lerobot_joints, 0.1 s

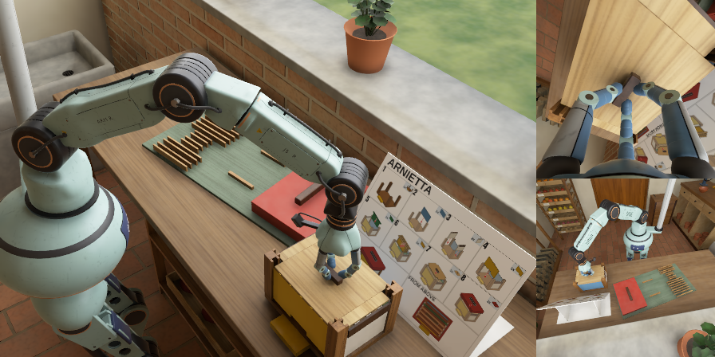R joints 37 52 66 1 59 -54, 495 -391 158, -4 -2 -100, 96 28 -5, 20, tips 0 -14 150, 15 12 148, -16 11 148. Torso joints 315. Base. Camera 81 -1082 1131, 27 70 -66, 93 -36 0
{"j1.pos": 37.1, "j2.pos": 52.2, "j3.pos": 66.1, "j4.pos": 0.7, "j5.pos": 59.4, "j6.pos": -53.6, "grip.pos": 14, "thumb_x.pos": 0.0, "thumb_y.pos": -13.7, "thumb_z.pos": 149.7, "index_x.pos": 15.3, "index_y.pos": 12.2, "index_z.pos": 147.6, "middle_x.pos": -16.5, "middle_y.pos": 11.3, "middle_z.pos": 147.5, "t1.pos": 314.5, "forward.pos": 0.0, "left.pos": 0.0, "turn_left.pos": 0.0}

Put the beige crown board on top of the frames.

{"j1.pos": 37.1, "j2.pos": 52.1, "j3.pos": 66.2, "j4.pos": 0.6, "j5.pos": 59.4, "j6.pos": -53.6, "grip.pos": 8, "thumb_x.pos": 0.0, "thumb_y.pos": -22.7, "thumb_z.pos": 148.7, "index_x.pos": 25.3, "index_y.pos": 18.2, "index_z.pos": 147.6, "middle_x.pos": -26.5, "middle_y.pos": 17.3, "middle_z.pos": 147.5, "t1.pos": 314.6, "forward.pos": 0.0, "left.pos": 0.1, "turn_left.pos": 0.0}
